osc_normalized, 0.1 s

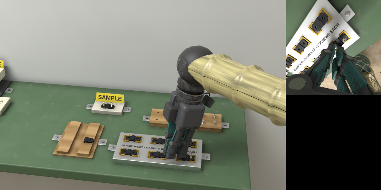R 783 -96 846, -13 12 -98, -73 -68 1, 7. Camera -6 -358 1533, 77 34 -54, 41 -91 0

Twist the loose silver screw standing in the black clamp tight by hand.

[0.018, 0.005, 0.001, 0.005, -0.001, -0.289, 0.92]
